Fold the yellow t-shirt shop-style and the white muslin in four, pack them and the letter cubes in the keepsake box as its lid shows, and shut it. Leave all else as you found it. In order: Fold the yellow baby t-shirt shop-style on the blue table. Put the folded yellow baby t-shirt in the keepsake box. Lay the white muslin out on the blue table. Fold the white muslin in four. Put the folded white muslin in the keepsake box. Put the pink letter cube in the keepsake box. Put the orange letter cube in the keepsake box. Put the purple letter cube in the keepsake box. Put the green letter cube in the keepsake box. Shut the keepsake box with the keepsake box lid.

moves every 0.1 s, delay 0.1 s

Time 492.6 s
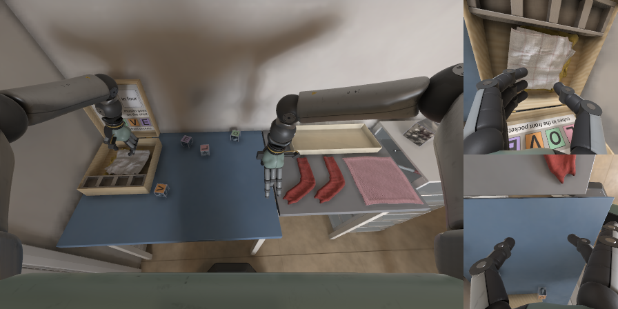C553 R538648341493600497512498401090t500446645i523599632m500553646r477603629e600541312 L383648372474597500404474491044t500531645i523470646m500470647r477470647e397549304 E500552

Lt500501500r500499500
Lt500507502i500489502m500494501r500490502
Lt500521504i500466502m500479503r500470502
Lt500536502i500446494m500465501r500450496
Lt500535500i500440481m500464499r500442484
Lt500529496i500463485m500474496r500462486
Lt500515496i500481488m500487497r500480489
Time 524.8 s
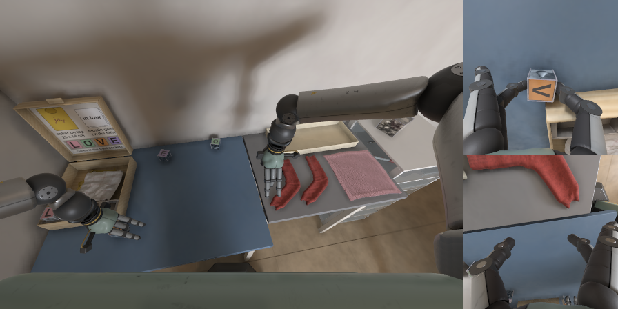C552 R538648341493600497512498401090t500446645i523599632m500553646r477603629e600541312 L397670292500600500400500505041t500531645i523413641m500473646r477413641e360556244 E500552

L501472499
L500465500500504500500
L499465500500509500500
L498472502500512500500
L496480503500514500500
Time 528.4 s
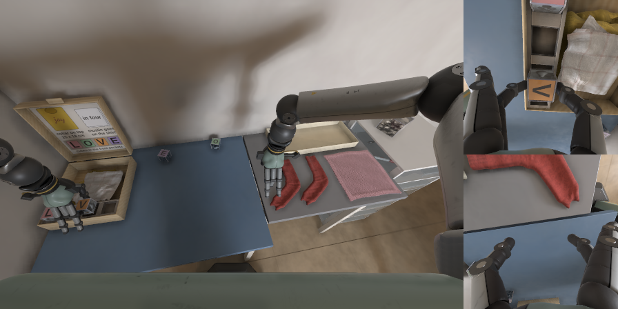C552 R538648341493600497512498401090t500446645i523599632m500553646r477603629e600541312 L367655309500600500486500599041t500531645i523413641m500473646r477413642e359553242 E500552

L499501499
hold
L501499499
hold
hold
L501500499
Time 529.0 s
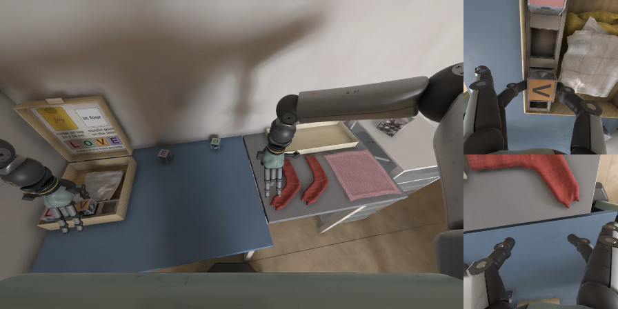C552 R538648341493600497512498401090t500446645i523599632m500553646r477603629e600541312 L366656309500600500486500599041t500531645i523413641m500473646r477413642e359553242 E500552

hold
L501501498
L501502498
L501502499
L501502499
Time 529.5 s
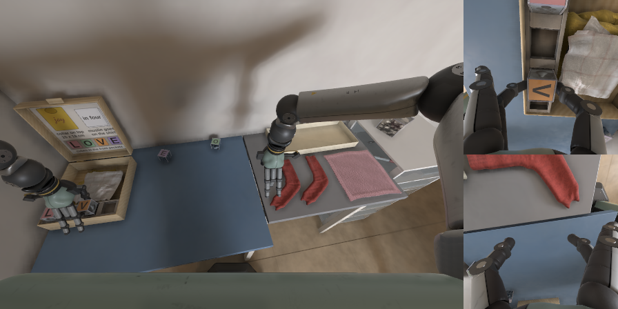C552 R538648341493600497512498401090t500446645i523599632m500553646r477603629e600541312 L366657309500600500486500599041t500531645i523413641m500473646r477413642e360553242 E500552

L501502499
L501502499
L501502499
L501502499
L501502499
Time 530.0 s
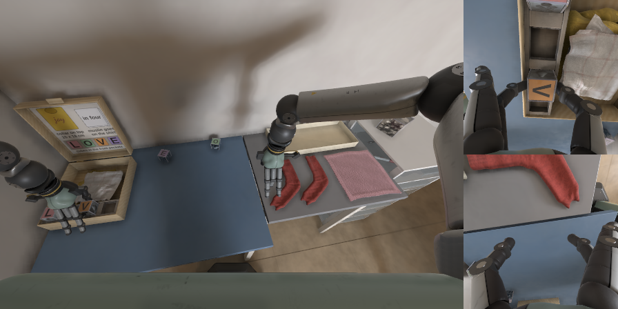C552 R538648341493600497512498401090t500446645i523599632m500553646r477603629e600541312 L366659309500600500486500599041t500531645i523413641m500473646r477413642e360554243 E500552

L501502499
L501502499
L501502499
L501502499
L501502499
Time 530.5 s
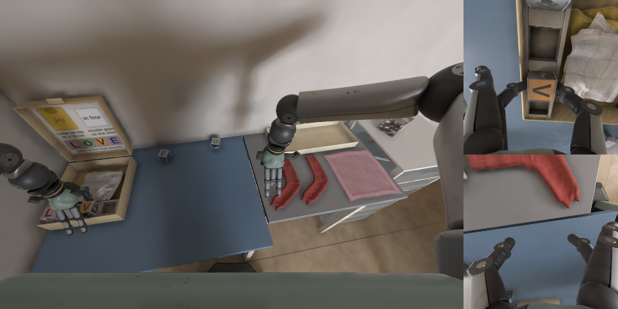C552 R538648341493600497512498401090t500446645i523599632m500553646r477603629e600541312 L366661309500600500486500599041t500531645i523413641m500473646r477413642e360554244 E500552

L501502499
L501498499
hold
hold
L501499499
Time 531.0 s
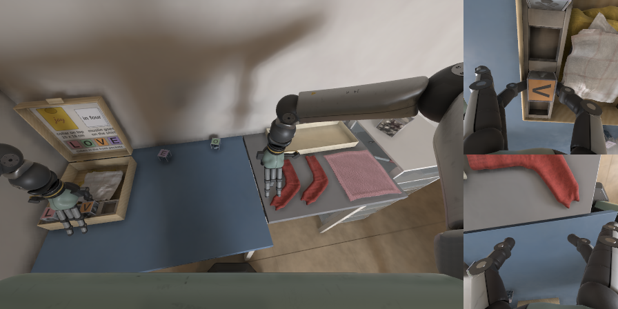C552 R538648341493600497512498401090t500446645i523599632m500553646r477603629e600541312 L366661309500600500486500599041t500531645i523413641m500473646r477413642e360554244 E500552

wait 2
Lt500496499i500497498m500505499r500497498
Lt500499500i500499500m500501500r500499500
Lt500501500m500499500
hold
Lt500501500m500499500
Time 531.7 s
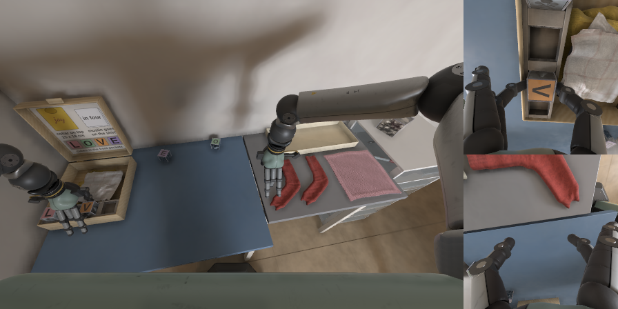C552 R538648341493600497512498401090t500446645i523599632m500553646r477603629e600541312 L366661309500600500486500599044t500533645i523413641m500471646r477413641e360554244 E500552

Lt500501500i500502501m500499500r500501501
Lt500504500i500501501m500495500r500501500
Lt500507500i500493495m500492500r500493495
Lt500506500i500489492m500490500r500490493
Lt500503500i500492494m500490501r500488491
Li500491493m500490501r500490492
Li500493494m500490501r500493494
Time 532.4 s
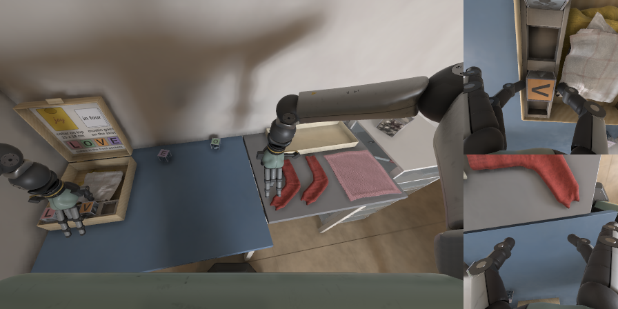C552 R538648341493600497512498401090t500446645i523599632m500553646r477603629e600541312 L366661309500600500486500599054t500538645i523403634m500467646r477402633e360554243 E500552

Lm500490501
Lm500490501
Li500497497m500489501r500499499
Lr500499499
hold
Lm500489501
hold
L501498497t500501500
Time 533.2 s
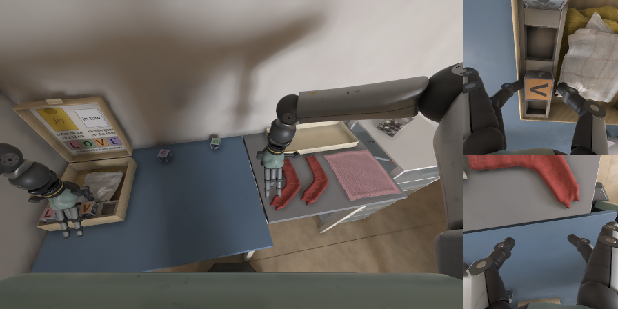C552 R538648341493600497512498401090t500446645i523599632m500553646r477603629e600541312 L366660309500600500486500599056t500538645i523400632m500464646r477398629e360554244 E500552

L501485497m500489501
L503472499500501500500t500502500m500491501
L513472505500502501500t500501500m500503500
L524478511500502501500i500497497m500501499
L529487516500503500500t500496500i500499499m500507499r500503503
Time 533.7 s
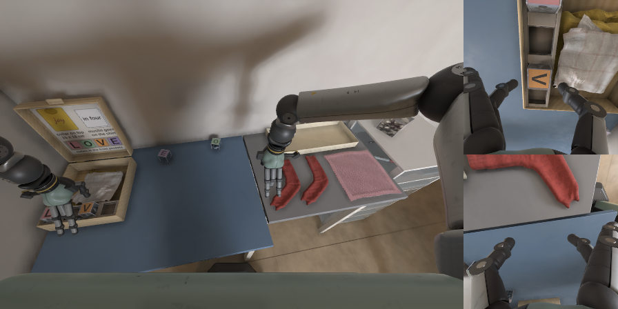C552 R538648341493600497512498401090t500446645i523599632m500553646r477603629e600541313 L370651311500600500487500599066t500539645i523400632m500455647r477398629e360553244 E500552

L530493519500503500500t500501500i500497497m500500499r500499500
L530497520500503500500m500503500
L530499520500503500500t500501500r500499499
L529500521500504500500t500502500m500504500
L529499523500504500500i500497498
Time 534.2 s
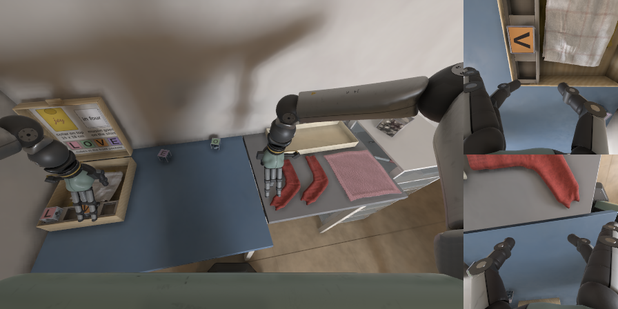C552 R538648341493600497512498401090t500446645i523599632m500553646r477603629e600541312 L385648321500600500493500600062t500539645i523401632m500459646r477398630e363553258 E500552

L529499525500503500500m500502500e513499535
L528500525500503500500i500496497e515498537
L527500526500504500500i500498498
L525500526500504500500
L524499527501503500500
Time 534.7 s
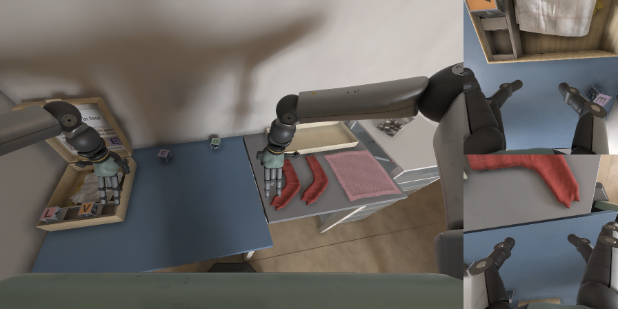C552 R538648341493600497512498401090t500446645i523599632m500553646r477603629e600541312 L400649336500600500500500600061t500540645i523398630m500461646r477399630e370553276 E500552

L523500527501503500500t500501500i500497498
L521500528500503500500e523496533
L518500528500504500500i500498498e525489532
L515500529501504500500e525488529
L514502529501503500500m500499500
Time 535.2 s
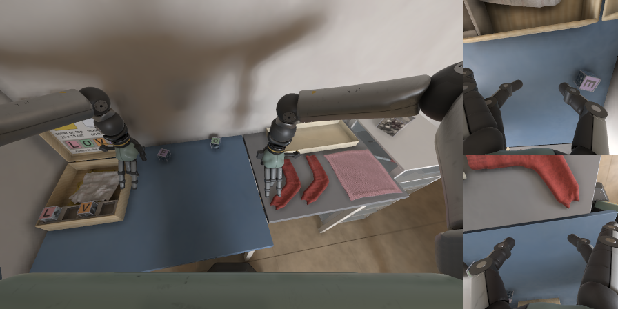C553 R538648341493600497512498401090t500446645i523599632m500553646r477603629e600541312 L411649352500600500507500600061t500540645i523397629m500461646r477399630e382549292 E500552

L512505529500503500500
L511506530500504500500
L510508533501504500500
L509509533501503500500t500501500m500499500
L507510533501503501500
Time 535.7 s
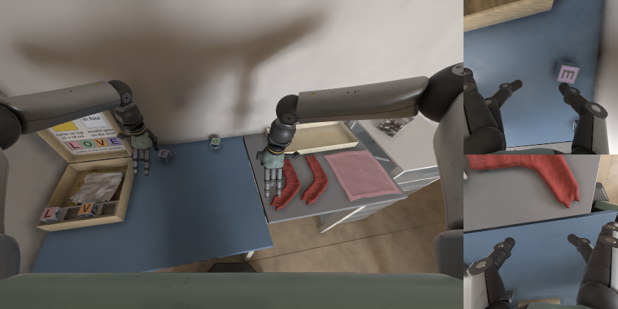C553 R538649341493600497512498401090t500446645i523599632m500553646r477603629e600541312 L417653369500600500514500599062t500540645i523397629m500461646r477399630e398553305 E500552

L505510532500503501500
L503505519500502500500
L502500506501501500500
hold
L499498497
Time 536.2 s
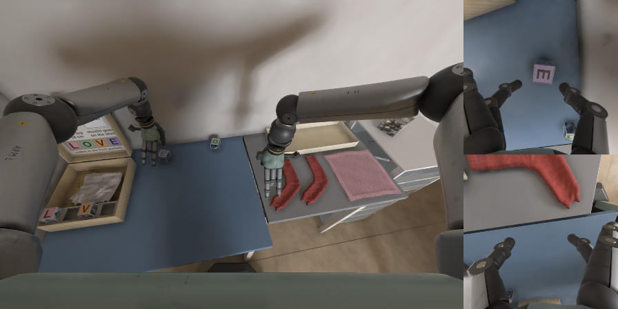C553 R537649340493600497512498401090t500446645i523599632m500553646r477603629e600541311 L418657380500600499518501598063t500541645i523397629m500460646r477399630e410557311 E500552

hold
L500500499
L501506500500501500500
L501512500500502500500t500499500m500501500
L501515500501503500500t500500501
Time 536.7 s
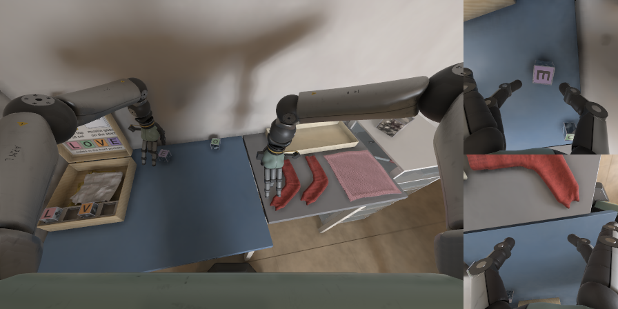C553 R538649341493600497512498401090t500446645i523599632m500553646r477603629e600541312 L418659381500600500518500598063t500541645i523397629m500460646r477399630e412559312 E500552

L501514499501503500500
L500514498
L500515498
L501515498
L501513499t500500499
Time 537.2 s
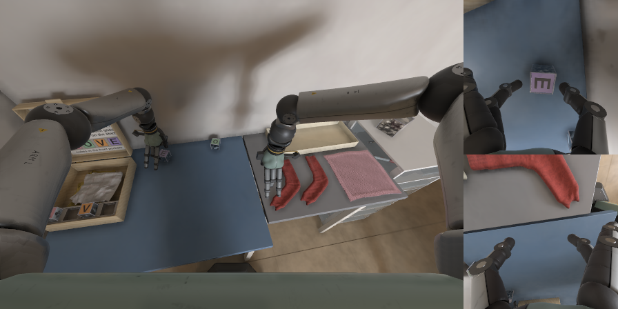C553 R538648341493600497512498401090t500446645i523599632m500553646r477603629e600541312 L418668381500600500522500598063t500541645i523397629m500461646r477399630e416564313 E500552

L500508498
hold
L500499497
hold
Lt500498500m500502500
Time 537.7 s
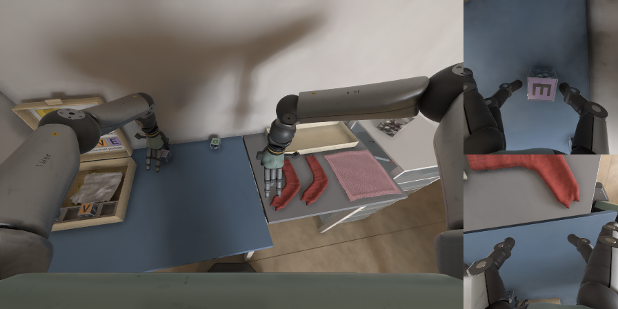C553 R538648341493600497512498401090t500446645i523599632m500553646r477603629e600541312 L418671381500600500521500598062t500541645i523397629m500461646r477399630e417566313 E500552

Lt500495500m500505500
hold
Lt500495500m500504500
Lt500497500i500501501m500504500r500499499
Lt500499500i500500501m500501500
Lt500499500m500502500
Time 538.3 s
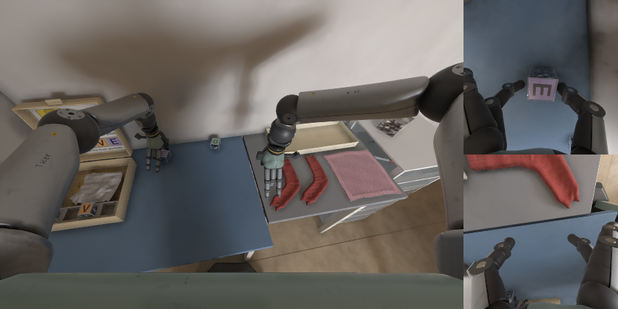C553 R538648341493600497512498401090t500446645i523599632m500553646r477603629e600541312 L418671381500600500521500598052t500536645i523398629m500467646r477399631e417566313 E500552

Lt500495500i500503502m500507499r500501500
Lt500497500i500501500m500503500r500498498
Lt500499500i500499499m500501500
Lt500496499i500497498m500505499r500497497
Lt500499500i500495496m500501500r500496497
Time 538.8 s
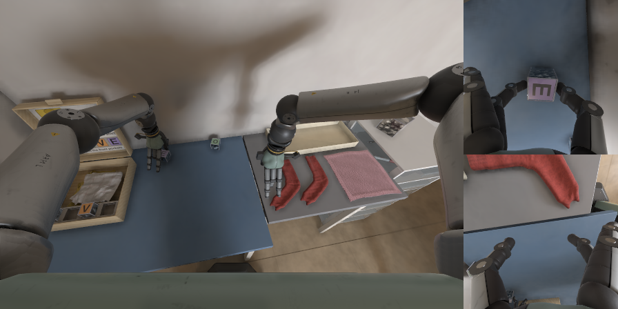C553 R538648341493600497512498401090t500446645i523599632m500553646r477603629e600541312 L418671381500600500521500598045t500533645i523401632m500471646r477401632e417566313 E500552

Lt500499500m500502500
Lt500496499i500500499m500506499r500498498
Lt500495499i500505504m500508498r500504503
Lt500494499i500507505r500506505
Li500505504m500507499r500506505
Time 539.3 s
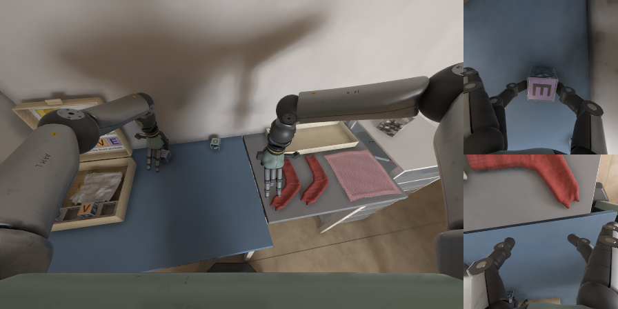C553 R538648341493600497512498401090t500446645i523599632m500553646r477603629e600541312 L418671381500600500521500598042t500532644i523404635m500473646r477401632e417566313 E500552

Li500502502r500506505
Lr500507505
hold
hold
Li500501501r500503502
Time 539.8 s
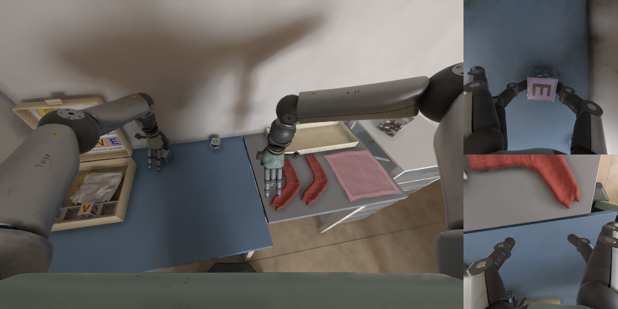C553 R538648341493600497512498401090t500446645i523599632m500553646r477603629e600541312 L418671381500600500521500598041t500531644i523408638m500473646r477411640e417566313 E500552

hold
L500499496
hold
hold
hold
L500484497
